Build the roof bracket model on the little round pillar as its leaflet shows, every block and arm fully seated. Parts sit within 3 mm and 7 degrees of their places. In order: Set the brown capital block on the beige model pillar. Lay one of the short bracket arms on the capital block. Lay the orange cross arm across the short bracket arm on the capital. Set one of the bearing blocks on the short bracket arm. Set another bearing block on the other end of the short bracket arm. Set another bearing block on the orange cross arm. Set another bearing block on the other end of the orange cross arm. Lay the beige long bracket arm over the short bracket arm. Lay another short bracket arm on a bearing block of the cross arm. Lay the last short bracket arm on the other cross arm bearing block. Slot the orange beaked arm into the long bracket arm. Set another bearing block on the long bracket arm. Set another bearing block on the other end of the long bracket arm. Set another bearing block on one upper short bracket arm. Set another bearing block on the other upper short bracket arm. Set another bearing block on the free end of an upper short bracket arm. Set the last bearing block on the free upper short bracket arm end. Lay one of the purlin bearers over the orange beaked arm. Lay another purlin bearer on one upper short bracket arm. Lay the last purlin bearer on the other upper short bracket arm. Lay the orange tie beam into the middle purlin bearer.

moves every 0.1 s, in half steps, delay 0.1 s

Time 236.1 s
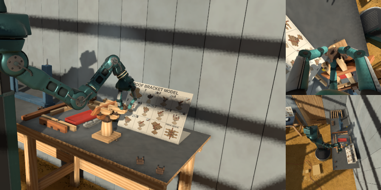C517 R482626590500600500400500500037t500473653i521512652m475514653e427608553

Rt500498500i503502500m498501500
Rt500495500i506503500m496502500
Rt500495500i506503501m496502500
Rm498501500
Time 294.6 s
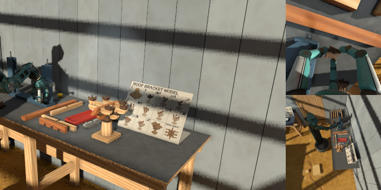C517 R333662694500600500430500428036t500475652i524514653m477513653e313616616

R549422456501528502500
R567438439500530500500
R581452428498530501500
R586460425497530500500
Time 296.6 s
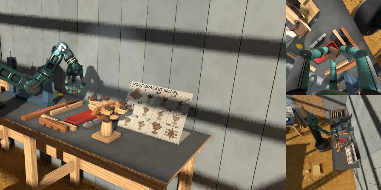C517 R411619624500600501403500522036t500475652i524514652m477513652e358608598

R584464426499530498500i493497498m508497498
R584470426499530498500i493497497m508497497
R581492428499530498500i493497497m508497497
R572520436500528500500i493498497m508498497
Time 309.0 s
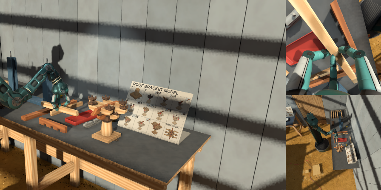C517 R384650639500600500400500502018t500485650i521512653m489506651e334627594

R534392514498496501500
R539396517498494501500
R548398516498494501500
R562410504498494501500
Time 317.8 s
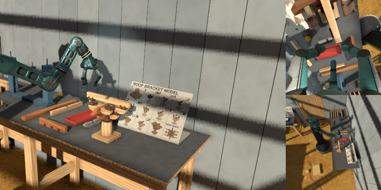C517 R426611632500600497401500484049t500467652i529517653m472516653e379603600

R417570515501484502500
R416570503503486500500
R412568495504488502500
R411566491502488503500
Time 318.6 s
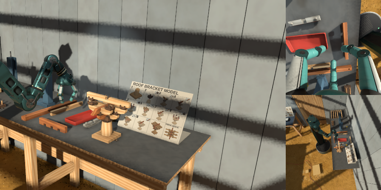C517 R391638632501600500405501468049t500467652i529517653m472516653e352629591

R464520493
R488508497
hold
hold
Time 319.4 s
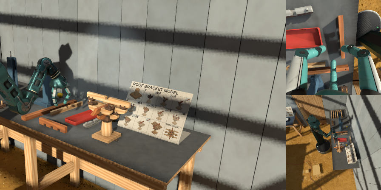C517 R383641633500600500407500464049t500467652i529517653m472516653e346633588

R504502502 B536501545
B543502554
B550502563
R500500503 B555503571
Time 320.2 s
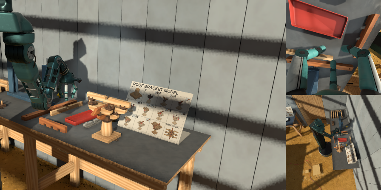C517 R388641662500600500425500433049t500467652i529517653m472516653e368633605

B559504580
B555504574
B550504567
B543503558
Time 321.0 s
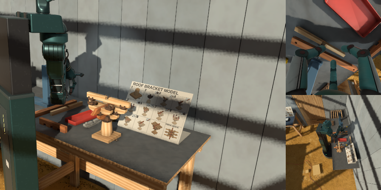C517 R382641690500600500453500412049t500467652i529517653m472516653e383633631

hold
R499498498
hold
hold
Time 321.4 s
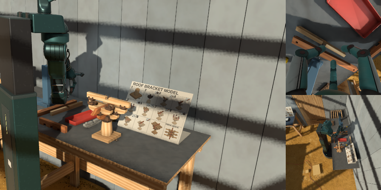C517 R383641690500600500453500412049t500467652i529517653m472516653e384633632

hold
hold
hold
hold
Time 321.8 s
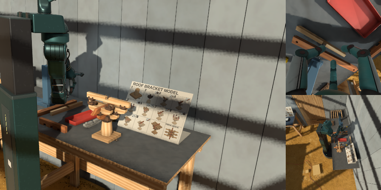C517 R382641691500600500454500411049t500467652i529517653m472516653e384633632

hold
hold
R536496510500514500500 B500500500
R572490520500528500500
R597486525500538500500
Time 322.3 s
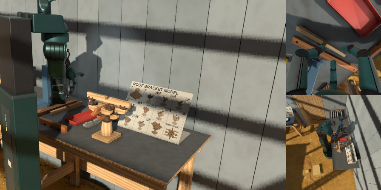C517 R384641691500600500451500413049t500467652i529517653m471516653e385633633

R600486526500538500500
R601486527500540500500
R601486527500540500500
R600486526502538499500
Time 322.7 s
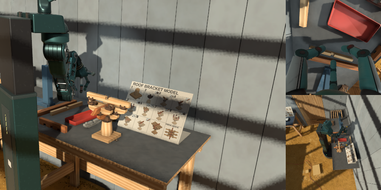C517 R404638696499600499430499429049t500467652i529517653m471516653e393629640

R600488526500538497500
R601492527500540497500
R601496527502540499500
R600504526502538499500
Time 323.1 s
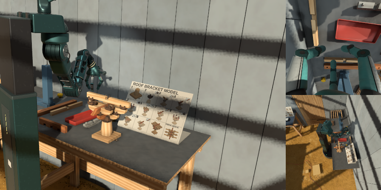C517 R425636702500600499413500451049t500467652i529517653m471516653e402624646

R600514526502540499500
R593530524500540500500
R584548523500540500500
R566570519500538497500
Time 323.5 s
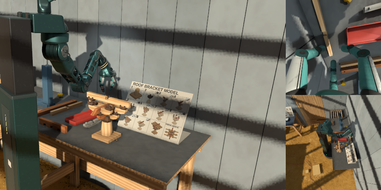C517 R445639707499600500403499477049t500467652i529517653m471516653e412617651

R546584512500536497500
R523586507502528499500
R508574504502520499500
R500546500
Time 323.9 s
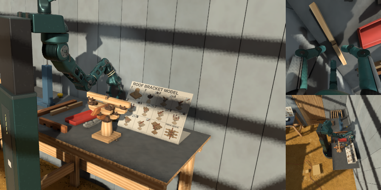C517 R456654710499600499400499502049t500467652i529517653m471516653e416615651

hold
hold
hold
R501520502
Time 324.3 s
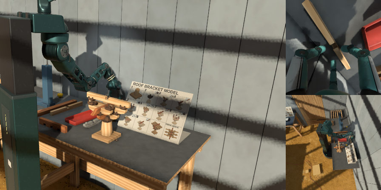C517 R456660710500600500400500506049t500467652i529517653m471516653e416616650

R502542503
R504558502500498500500
R504558502
R503552500
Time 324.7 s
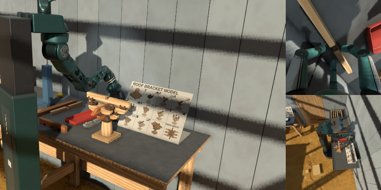C517 R456667710500600500400500506049t500467652i529517653m471516653e416617650

R501540502
R500524500
hold
R500500500
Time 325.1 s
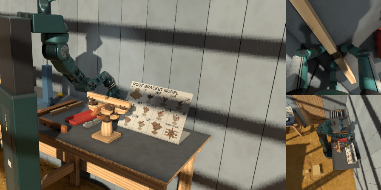C517 R457676710500600500400500505049t500467652i529517653m471516653e416617650

hold
Rt500503500i497498500m503498500
Rt500505500i495497500m505497500
Rt500505500
Rt500505500i495497500m505497500
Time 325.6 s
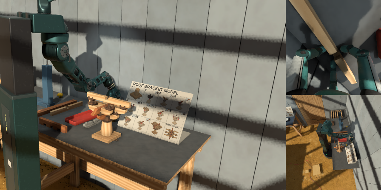C517 R457676710500600500400500505044t500470652i526515653m474515653e416617650

Rt500505500i495497500m505497500
Rt500505500i495497500m505497500
Rt500505500i495497500m505497500
Rt500505500i498499500m505497500
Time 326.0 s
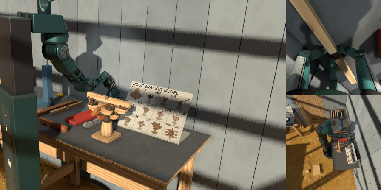C517 R457676710500600500400500505031t500476652i521512653m480512653e416617650

Rt500501500i500500499m505497499
Rt500499500m506497499
Rt500501500i497498499m502499499
Rt500506498i491495497m506496497
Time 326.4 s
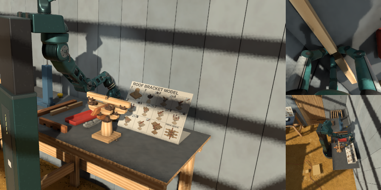C517 R457676710500600500400500505027t500478653i522512653m484509653e416617650

Rt500510496i486492494m511494494
Rt500509496i485492494m512493494
hold
hold
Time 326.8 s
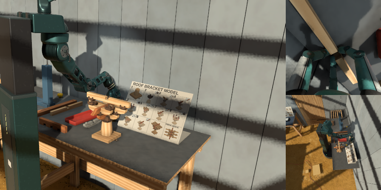C517 R457676710500600500400500505020t500484650i521512653m487507651e416617650

hold
Ri485491493
R500496500
R500474500
R500448500
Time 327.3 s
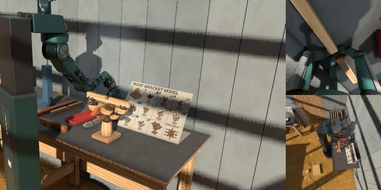C517 R456675710500600500400500505019t500485650i521512653m488507651e416617650

R500432500
R500434500t500504498m508495495
R500458500500500500500t500505497i483490491m510494494
R500484500
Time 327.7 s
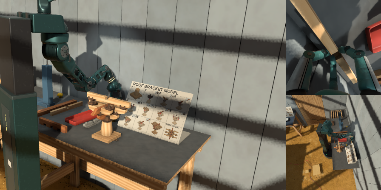C517 R456663710500600500400500505019t500485650i521512653m488507651e416616650

Rt500505498i483490492
hold
R501496494
R505480471
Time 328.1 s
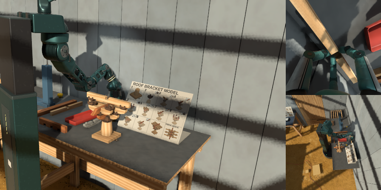C517 R456662710500600500400500505018t500486650i521512653m489506650e416616650

R510468439
R515474409
R516494398
R515518409
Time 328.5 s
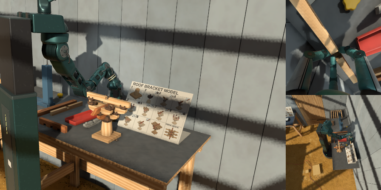C517 R459657697500600501400500505018t500486650i522512653m489506650e416622643

R510532436
R505526468
hold
R500500500
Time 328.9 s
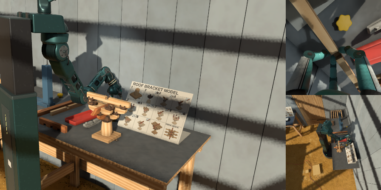C517 R460662686500600501400500505018t500486650i522512653m489506650e415630633

R500500500
hold
R500492500e500492500
R500480500e500482500
R500468500e500468500
R500456500e501458502
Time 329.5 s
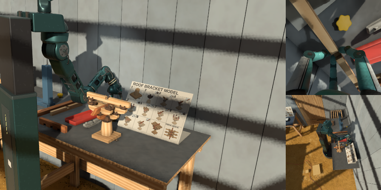C517 R460660686500600500400500505018t500486650i522512653m489506650e415629633

R500446500e502452503
R500444500e501452504
R500450500e501454502
R500454500e500456500
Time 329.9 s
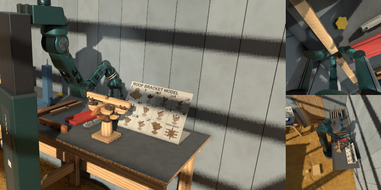C517 R460650686500600500400500505018t500486650i522512653m489506650e415620633

R500456500e500456500
R500454500e500456500
R500458500e500456500
R500458500e500456500
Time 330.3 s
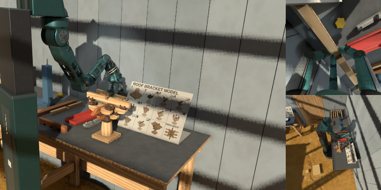C517 R460641686500600500400500505017t500486650i522512653m489506650e415611633

R499456498e500456500
R500452500e500456500
R500454500e500456500
R500458500t500502499e500456500
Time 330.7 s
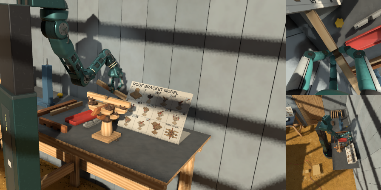C517 R460632686500600500400500505016t500488649i522513654m490506650e415602633

R500458500e499456498
R499464498e498458497
R500472500m507496496e498464497
R499488498
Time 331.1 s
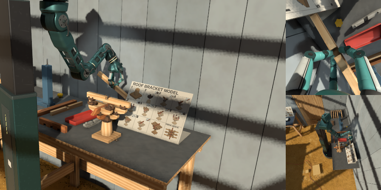C517 R460623686500600500400500505014t500489648i522513654m491505649e415593633

hold
hold
hold
hold
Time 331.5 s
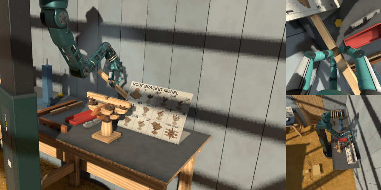C517 R460622686500600500400500505014t500489648i522513654m491505649e415591633

R505474473498500501500
R507454444
R510456413498500504500
R511472397497500505500
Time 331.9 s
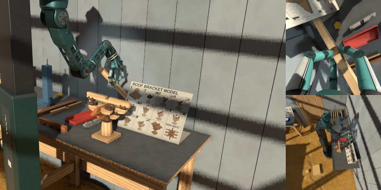C517 R461618681500600500400500505013t500491648i521512654m491505649e415591631

R513484388497498505500
R513490388497498505500
R515496386495498504500
R514498389495500504500
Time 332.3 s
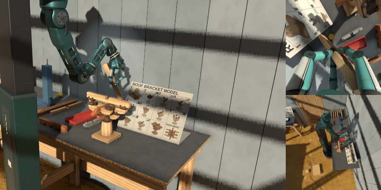C517 R463613659496600499400496504015t500490648i519511653m487507651e416596620

R514500389495500504500
R513500388497500505500
R512500389497498505500
R512502396495498504500
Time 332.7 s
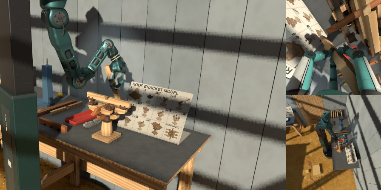C517 R466613636493600497400493504015t500490648i519511653m488507651e415600608

R510518426
R505534458
R502528483m515491492
hold
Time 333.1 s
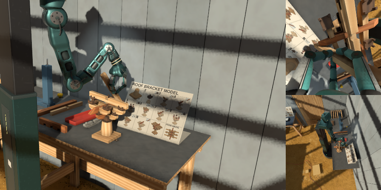C517 R467617620491599496400491502015t500490648i514508651m481511653e412602601

R502502499
hold
hold
hold
